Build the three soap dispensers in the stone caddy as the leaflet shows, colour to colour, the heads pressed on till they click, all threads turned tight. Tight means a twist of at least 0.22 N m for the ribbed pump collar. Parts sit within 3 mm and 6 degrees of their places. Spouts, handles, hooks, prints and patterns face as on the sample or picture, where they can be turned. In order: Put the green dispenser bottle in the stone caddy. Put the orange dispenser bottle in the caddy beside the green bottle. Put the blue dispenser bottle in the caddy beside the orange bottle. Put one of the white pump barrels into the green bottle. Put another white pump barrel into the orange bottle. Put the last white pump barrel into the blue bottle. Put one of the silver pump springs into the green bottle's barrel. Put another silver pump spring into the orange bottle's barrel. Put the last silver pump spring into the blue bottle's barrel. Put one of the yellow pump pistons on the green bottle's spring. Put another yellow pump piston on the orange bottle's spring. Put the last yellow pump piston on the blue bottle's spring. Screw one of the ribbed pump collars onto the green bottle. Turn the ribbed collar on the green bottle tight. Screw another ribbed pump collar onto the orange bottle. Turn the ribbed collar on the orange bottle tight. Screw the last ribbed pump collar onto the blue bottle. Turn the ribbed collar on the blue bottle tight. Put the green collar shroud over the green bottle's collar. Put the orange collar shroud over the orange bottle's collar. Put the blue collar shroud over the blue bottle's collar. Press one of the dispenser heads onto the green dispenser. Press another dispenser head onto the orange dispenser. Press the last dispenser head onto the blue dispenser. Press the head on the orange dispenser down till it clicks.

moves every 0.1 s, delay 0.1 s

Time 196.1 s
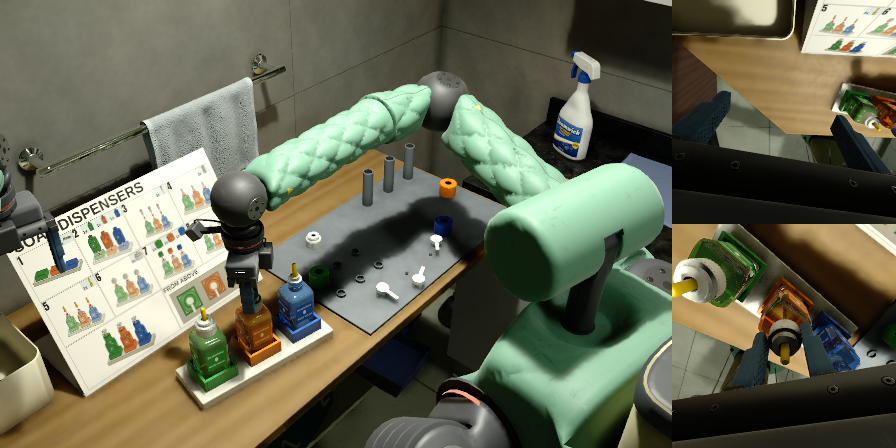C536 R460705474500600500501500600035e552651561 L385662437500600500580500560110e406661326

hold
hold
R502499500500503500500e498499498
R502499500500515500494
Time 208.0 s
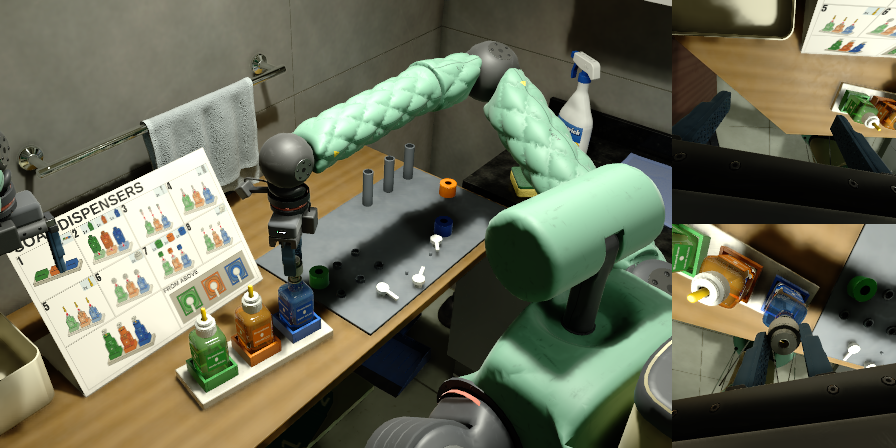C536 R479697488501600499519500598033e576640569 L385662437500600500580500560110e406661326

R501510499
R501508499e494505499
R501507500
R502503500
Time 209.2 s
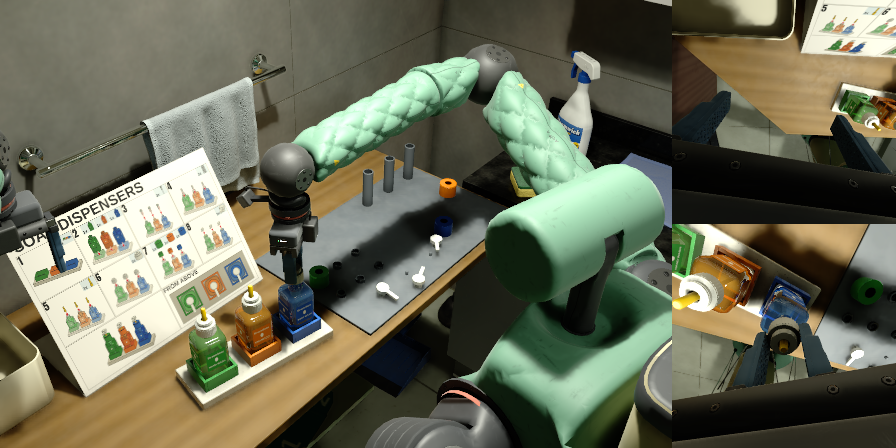C536 R479701488501600499519500598033e576641569 L385662437500600500580500560110e406661326

R502502500
R501502500
R501501500
hold
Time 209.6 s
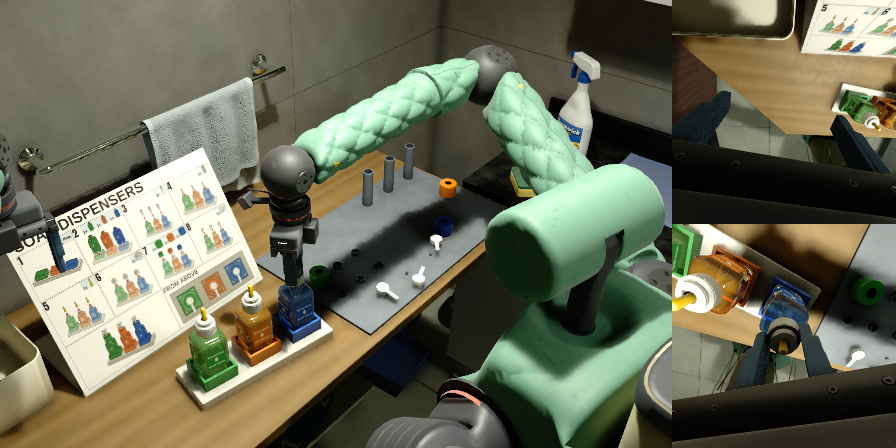C536 R479702488501600499519500598033e575642569 L385662437500600500580500560110e406661326

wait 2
R501501500
R501502500500502500500
R502502500500514500500
R502501500501528499500e498490495
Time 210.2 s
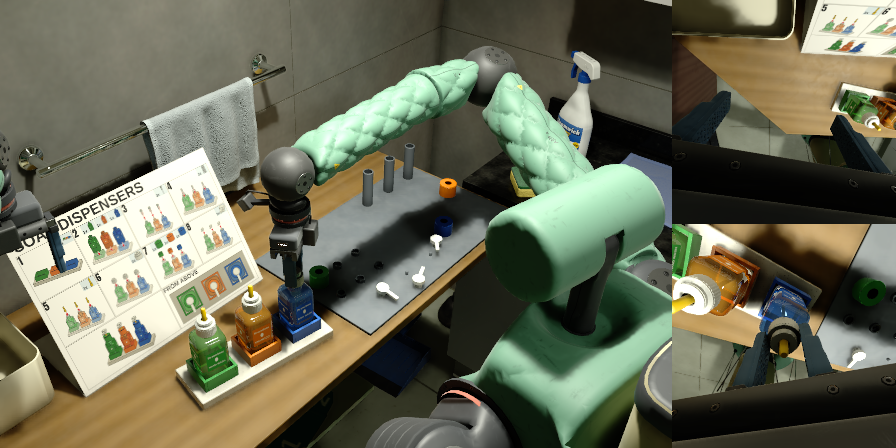C536 R479703488501600499523501597033e576641569 L385662437500600500580500560110e406661326

R501501500501541499500
R501501500501550499500e499479490
R501501500501554500500
R502501500501554500500e500476488
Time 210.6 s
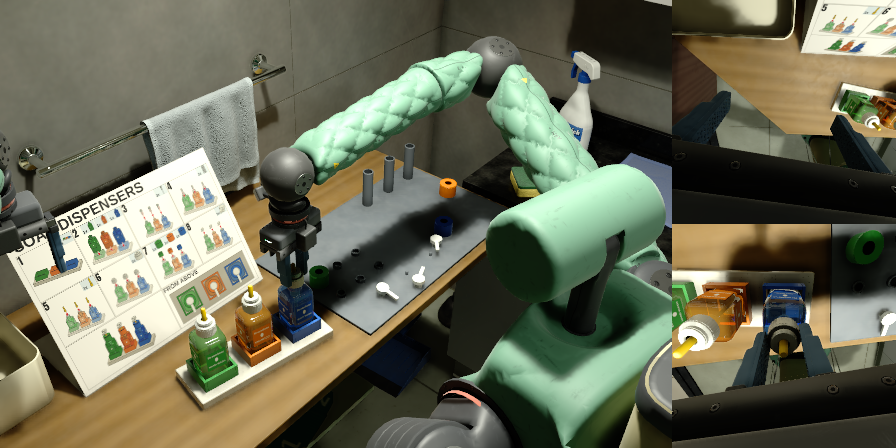C536 R479703488501600499575500566033e577632566 L385662437500600500580500560110e406661326

R501501501501554500500
R501501501500555500500e500475485
R501501500501554499500
R502501500501555499500e499474482
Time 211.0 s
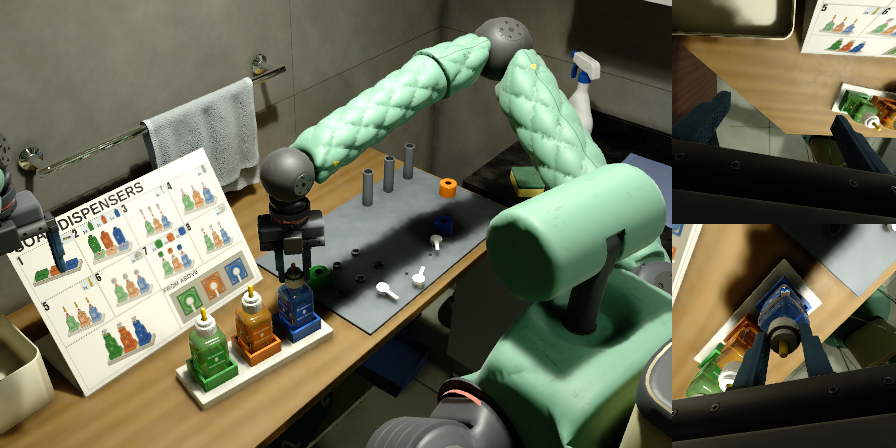C536 R479703488501600499600499492033e579620560 L385662437500600500580500561110e406661326

R502501500501554500500
R502501500501554500500e498474480
R501501500501555500500
R501501500501554500500e497472475
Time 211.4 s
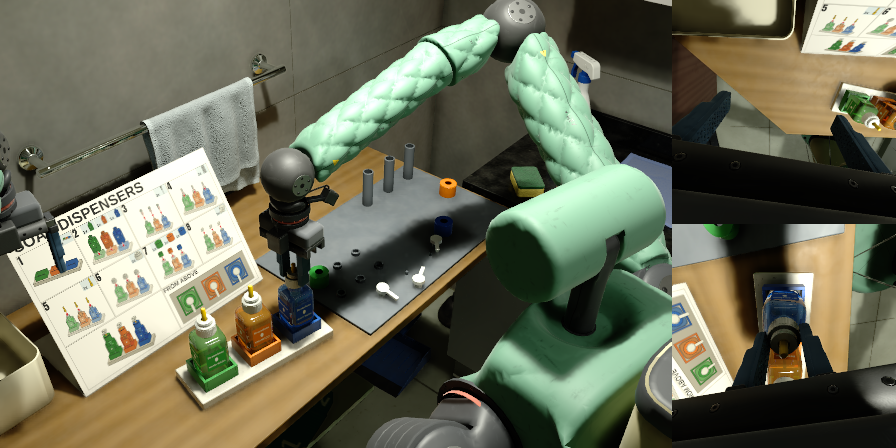C536 R479703488501600500564499423033e581608551 L385661437500600500580500560110e406661326

R501501500501554500500e496471472
R501501500501553500500e496471470
R501501500500554500500
R501501500501555500500e494472465
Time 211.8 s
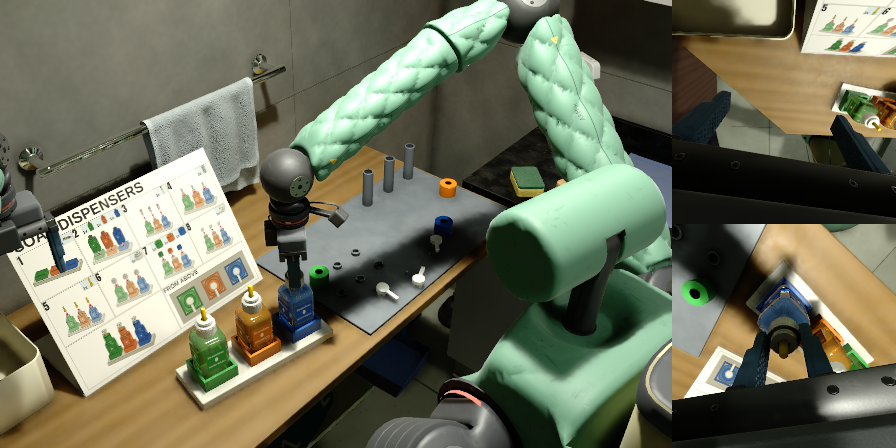C536 R479703488501600500490500400033e582595539 L385662437500600500580500560110e406661326

R502501500501555500500e493471461
R502501500501554500500
R501501500501553500500e490474457
R501501501501552499500
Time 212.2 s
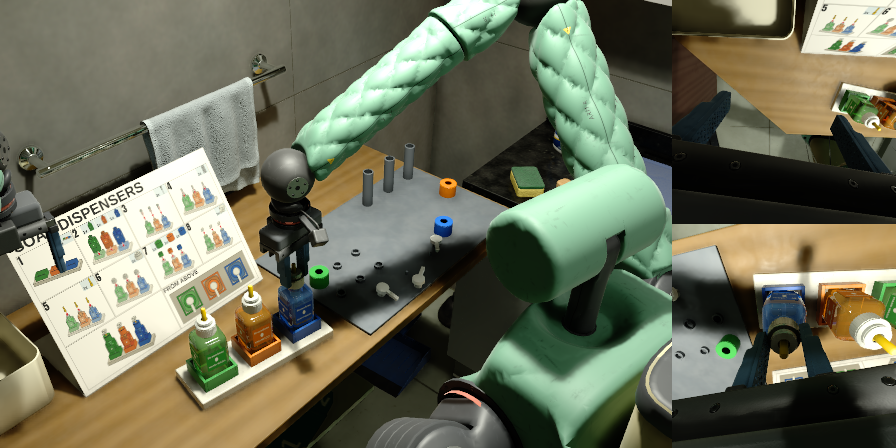C536 R479703488501600499422500438033e582582522 L385662437500600500580500561110e406661326

R501501501501547499500
R502501500501537500500e491494482
R502501500501522500500
hold
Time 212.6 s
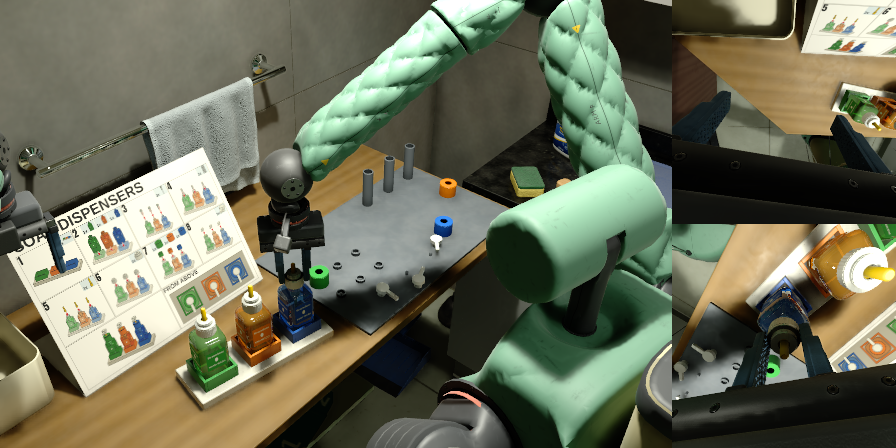C536 R479703488501600500400501495033e581576512 L385662437500600500580500560110e406661326

R501501501500501500500
hold
hold
R501499500500500500500
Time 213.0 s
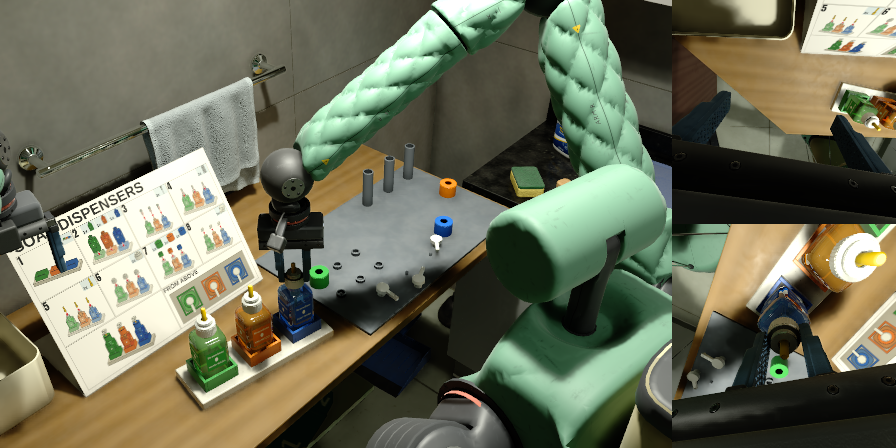C536 R479703488501600499400501498033e581576512 L385662437500600500580500560110e406661326

hold
hold
hold
hold
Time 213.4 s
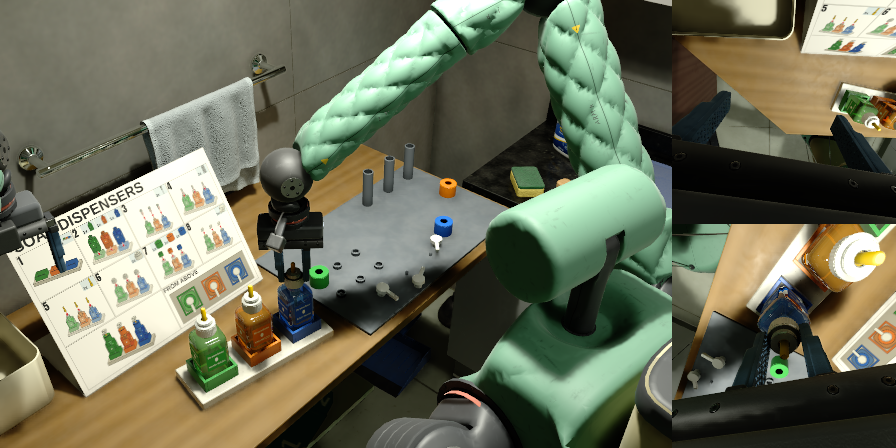C536 R479703488501600499400501498033e581577512 L385661437500600500580500560110e406661326

hold
hold
hold
R502499500500500500513
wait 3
R501498500500499500500
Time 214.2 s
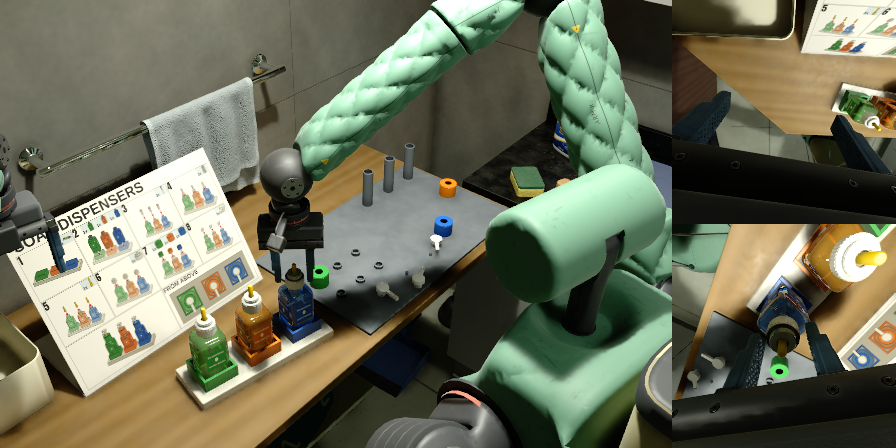C536 R479704488501600499400501498046e581576512 L385662437500600500580500560110e406661326

R501499499500489500500
R502501499500475501500
R502501500500462501500
R501499501500454500500
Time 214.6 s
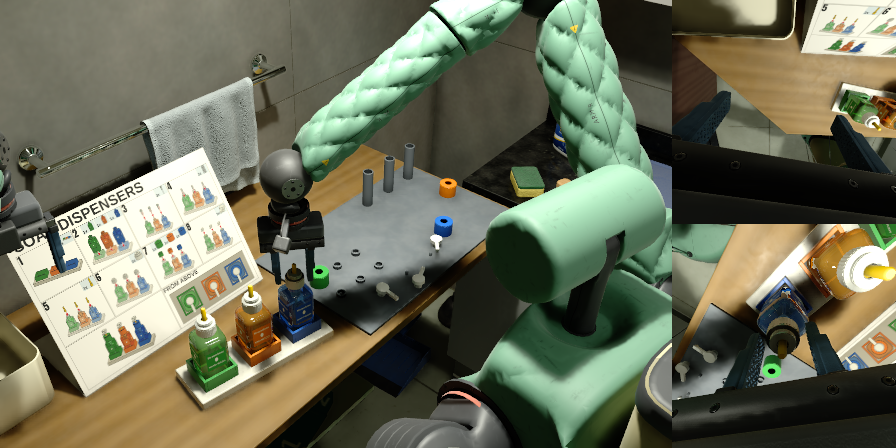C536 R479704488501600499404501473046e581581521 L385662437500600500580500560110e406661326

R501498500499450500500
R501499499499449501500e494532539
R502499499499450501500
R502499499500449500500
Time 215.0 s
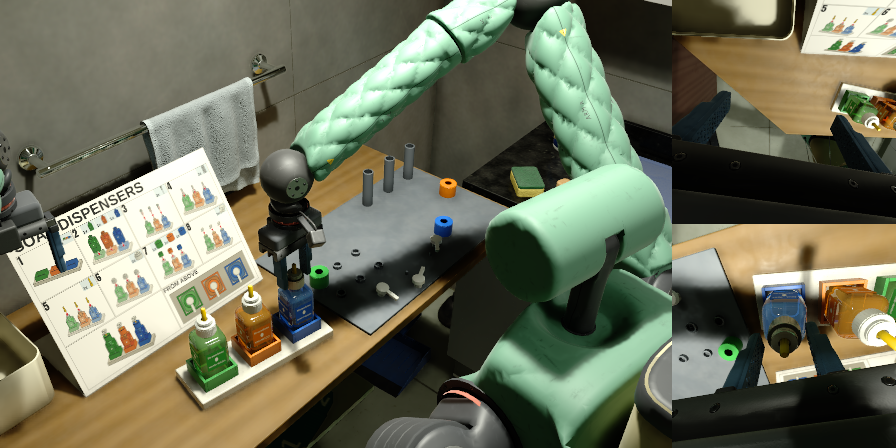C536 R479704488501600499448500415046e582593537 L385662438500600500580500560110e406661326

R501499500500450500500e492534531
R501499500499449501500
R501499500499449500500e492533527
R502499500499449500500
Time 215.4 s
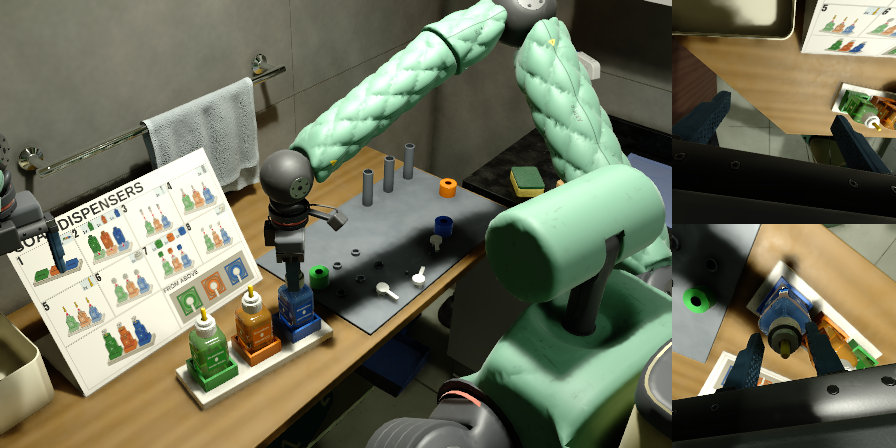C536 R479704488501600499520499402046e581607550 L385662437500600500580500561110e406661326

R502499499500449500500e491532522
R502499500500449501500
R501498500499449501500e491531518
R501499500499449500500
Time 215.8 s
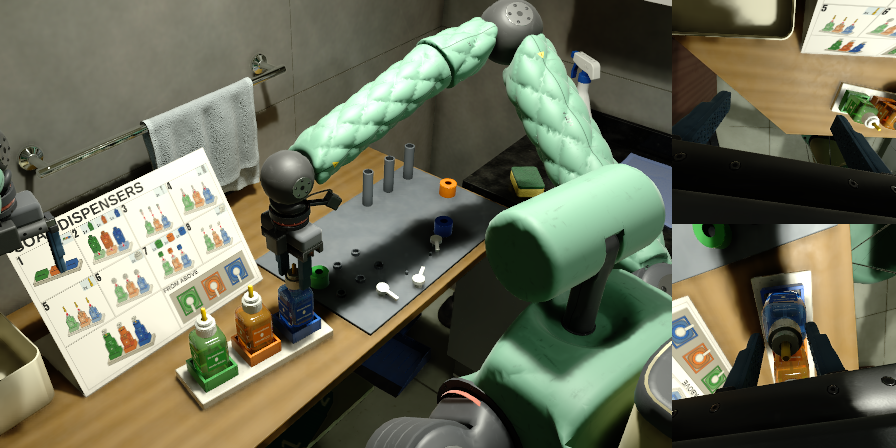C536 R479704488501600500582499443046e580619559 L385662437500600500580500560110e406661326

R501499499500450500500e490529514
R501500499500449500500
R502499499499449500500e491529512
R502499500499450500500
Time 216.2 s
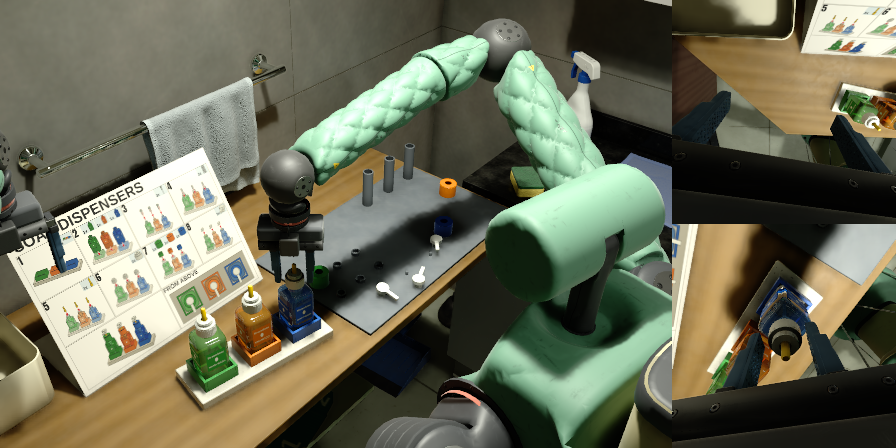C536 R479704488501600500599499516046e577630565 L385662437500600500580500561110e406661326

R502498500500449500500e491526510
R501499500500449500500
R501499500499450500500e492525508
R501500500499449500500
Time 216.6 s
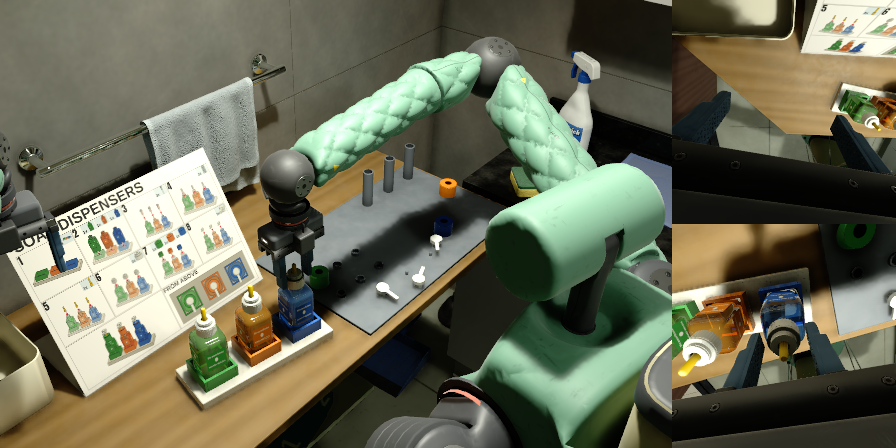C536 R479704488501600500561499579046e575641569 L385661437500600500580500560110e406661326

R502499500500455501500
R502499499500463501500e493518504
R501498499500477500500
hold
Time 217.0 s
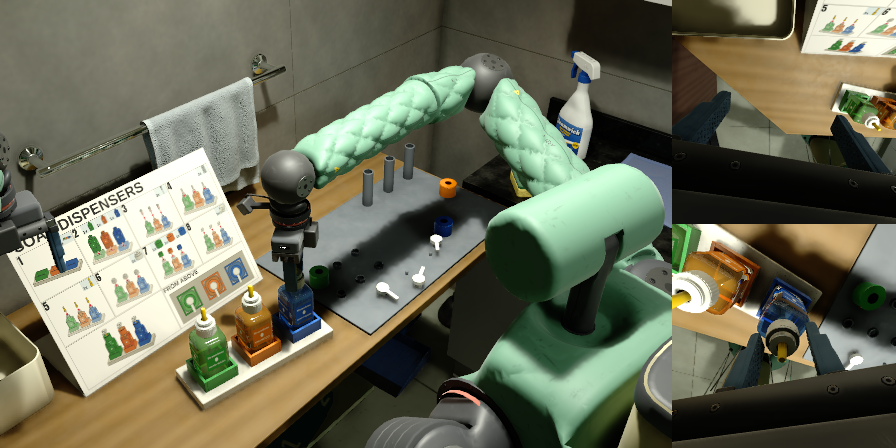C536 R479704488501600500505500600046e574647571 L385662437500600500580500560110e406661326

hold
R502499500500500500500
hold
R502499500500500500494
